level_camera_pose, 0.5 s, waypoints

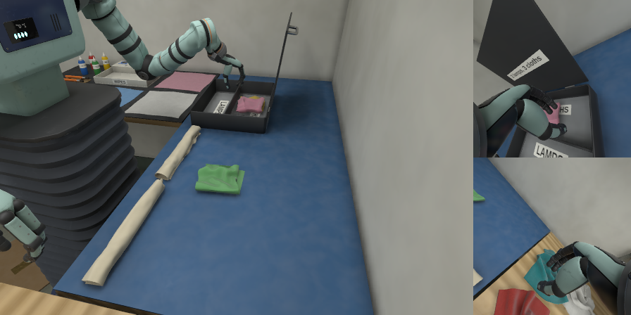R -268 284 213, 0 100 0, 99 0 -16, 29, tips 12 19 105, 18 60 105, 3 60 105. L -10 353 932, 0 100 1, -86 1 -52, 30, tips 12 -18 104, 18 -61 106, 3 -61 105. Base. Camera 527, 0 58 81, 100 0 0
R433571303500600500599500484029t500500500i500500500m500500500 L498588483500600501414501448030t500500500i500500500m500500500 B500500500

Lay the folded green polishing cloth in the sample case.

L492588461501600499400501502030
